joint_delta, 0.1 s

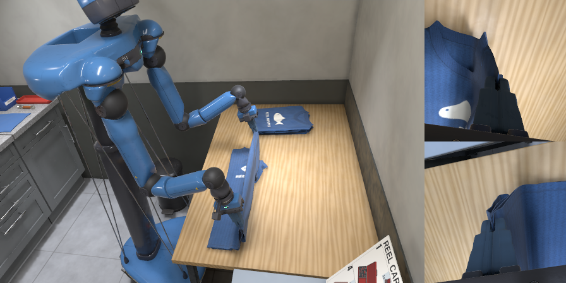R joints 16 6 113 5 -100 -104, 511 -317 157, 33 0 -94, -94 0 -33, 4. L joints 15 6 113 5 -101 -103, 512 309 158, 33 0 -94, 94 0 33, 3. Torso joints 717. Base. Camera 673 -1120 1096, -22 79 -57, 98 19 -11

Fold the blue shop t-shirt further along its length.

R492525450491506504496 L492524449493507505497 B500500500
